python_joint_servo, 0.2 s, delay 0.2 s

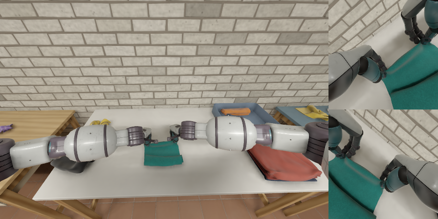R joints 88 43 -98 111 31 -59 74, 669 -68 856, 2 1 -100, 97 24 2, 0, tips 22 52 151, 29 73 154, 5 69 153. L joints 80 46 -90 114 26 -68 79, 652 109 844, 2 -1 -100, -100 5 -2, 0, tips 22 -52 151, 30 -71 154, 6 -68 153. Torso joints 516. Base. Head 0 38. Camera 176 0 1501, 79 0 -62, 0 -100 0
right.servo_j([1.544, 0.752, -1.717, 1.942, 0.538, -1.027, 1.285])
right.gripper.move(0.000)
right.move_thumb(0.022, 0.052, 0.151)
right.move_index(0.029, 0.073, 0.154)
right.move_middle(0.005, 0.069, 0.153)
left.servo_j([1.395, 0.809, -1.579, 1.993, 0.448, -1.182, 1.374])
left.gripper.move(0.000)
left.move_thumb(0.022, -0.052, 0.151)
left.move_index(0.030, -0.071, 0.154)
left.move_middle(0.006, -0.068, 0.153)
torso.move(0.516)
base.move(0.000, 0.000, 0.000)
head.move(-0.001, 0.663)

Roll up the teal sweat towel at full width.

right.servo_j([1.540, 0.799, -1.712, 2.059, 0.430, -1.080, 1.364])
right.move_thumb(0.025, 0.077, 0.140)
right.move_index(0.029, 0.053, 0.147)
right.move_middle(0.006, 0.061, 0.150)
left.servo_j([1.394, 0.842, -1.593, 2.084, 0.355, -1.214, 1.429])
left.move_thumb(0.025, -0.077, 0.140)
left.move_index(0.029, -0.051, 0.146)
left.move_middle(0.006, -0.061, 0.150)
torso.move(0.517)
